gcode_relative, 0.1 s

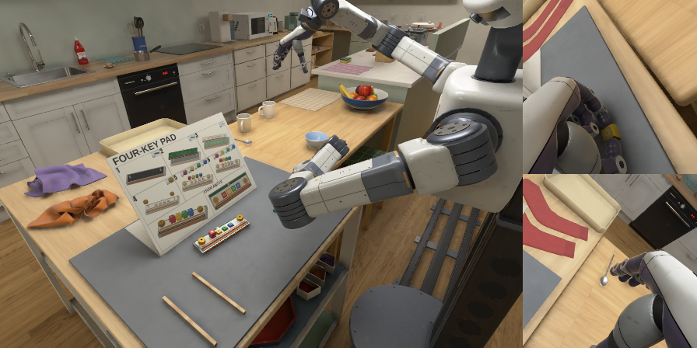R 616 -108 402, 0 0 -100, 100 0 0, 96, tips 15 -12 123, 21 106 124, 4 106 125, -13 107 122, -28 104 102. L 484 -9 6, 0 0 -100, -100 9 0, 6, tips 18 -31 107, 18 -60 108, 7 -44 74, -10 -40 66, -21 -39 59. Base. Camera 99 828 633, 49 -70 -53, -83 -56 -3

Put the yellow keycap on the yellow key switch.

T2 G91 G1 X0.1 Y0.0 Z-0.4 A0.0 B0.0 C0.0 S4.5
T2 M100 (index) -0.4 -1.2 -0.7
